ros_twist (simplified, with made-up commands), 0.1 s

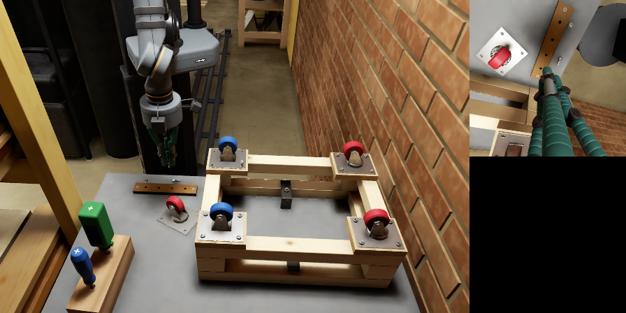R 485 -118 126, 0 0 -100, -79 -61 0, 9. Base. Camera 1233 -269 775, -69 33 -65, 42 91 1

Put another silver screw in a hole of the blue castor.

twist: {linear: {x: 0.122, y: 0.076, z: 0.168}, angular: {x: 0.00, y: 0.01, z: 0.28}}
gripper: {position: 0.000}
cmd_vel: {linear: {x: 0.000, y: 0.000}, angular: {z: 0.00}}
